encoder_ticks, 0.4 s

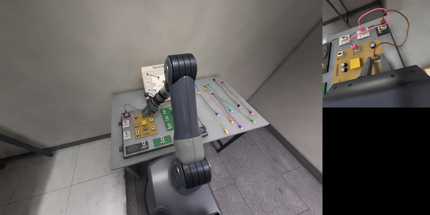R joints 3 49 92 56 58 -132, 501 137 80, 0 71 -71, 100 0 -1, 25. Torso joints 502. Base. Head -15 51. Camera 15 134 722, 61 -16 -78, -26 -97 0
2080,2604,3097,2688,2711,544,25,502,0,0,2048,1877,2627

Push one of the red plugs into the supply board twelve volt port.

2094,2586,3094,2667,2730,561,27,502,0,0,2048,1878,2627
